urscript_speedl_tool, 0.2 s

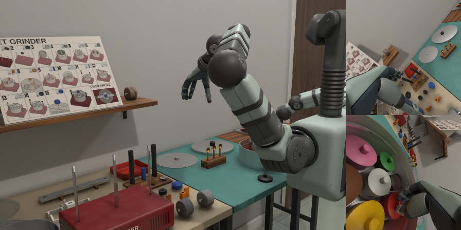R 392 517 1519, -12 96 24, -98 -8 -15, 7, tips 10 29 104, 19 47 104, 5 49 105, -8 37 47. L 83 203 1111, 0 100 0, 64 0 -77, 81, tips 13 10 103, 18 -89 104, 3 -89 105, -11 -90 102. Base. Camera 573, -1 23 97, 100 2 0

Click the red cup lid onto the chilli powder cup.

speedl(in_tool([0.000, -0.001, 0.005, 0.00, 0.00, 0.00]), a=5) # right
rq_move(255) # right
set_thumb([0.006, 0.005, 0.000]) # right
set_index([0.004, 0.006, 0.002]) # right
set_middle([0.000, 0.000, 0.000]) # right
set_ring([0.000, 0.000, 0.000]) # right
speedl(in_tool([0.000, 0.000, 0.000, 0.00, 0.00, 0.00]), a=5) # left
rq_move(0) # left
set_thumb([0.000, 0.000, 0.000]) # left
set_index([0.000, 0.000, 0.000]) # left
set_middle([0.000, 0.000, 0.000]) # left
set_ring([0.000, 0.000, 0.000]) # left
set_base([0.000, 0.000, 0.00])
